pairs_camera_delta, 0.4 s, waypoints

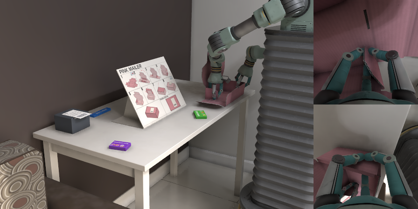R 512 -108 2259, -28 85 44, 43 52 -74, 8, tips 0 -13 142, 8 0 139, -15 5 142. L 340 -43 2133, -1 95 30, -29 29 -91, 1, tips 0 15 145, 5 2 145, -5 2 145. Base. Camera 1373, 0 -95 -30

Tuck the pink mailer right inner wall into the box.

R: position x=-1 y=+18 z=+3 rotation rx=-0.2 ry=+0.1 rz=-0.7 grip=-8 thumb thumb_x=+0 thumb_y=+4 thumb_z=-1 index index_x=-1 index_y=+1 index_z=+0 middle middle_x=+2 middle_y=-1 middle_z=-1 | L: position x=+1 y=+16 z=+2 rotation rx=+0.0 ry=+0.0 rz=-0.8 grip=+9 thumb thumb_x=+0 thumb_y=-15 thumb_z=-7 index index_x=-22 index_y=+8 index_z=-14 middle middle_x=+22 middle_y=+8 middle_z=-14 | base forward=+0 left=+0 turn_left=+0.0
